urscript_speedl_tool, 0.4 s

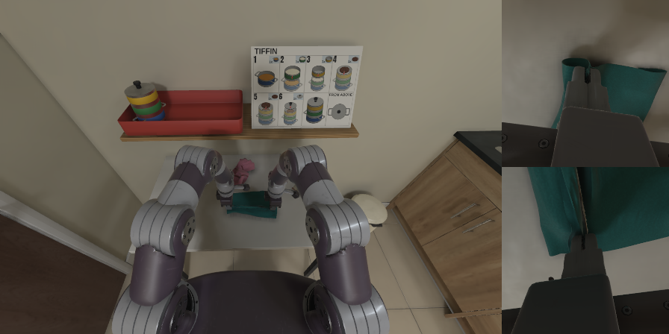R 106 801 458, 0 100 0, 0 0 100, 2. L -105 796 460, 0 100 -1, 0 1 100, 4. Base. Head 0 48. Camera 833, 0 74 67, 100 0 0

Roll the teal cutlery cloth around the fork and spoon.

speedl(in_tool([-0.002, 0.011, 0.017, 0.00, 0.00, 0.00]), a=5) # right
rq_move(255) # right
speedl(in_tool([-0.001, 0.009, 0.017, 0.00, 0.00, 0.00]), a=5) # left
rq_move(239) # left
set_base([0.000, 0.000, 0.000])
set_head([0.00, 0.00])
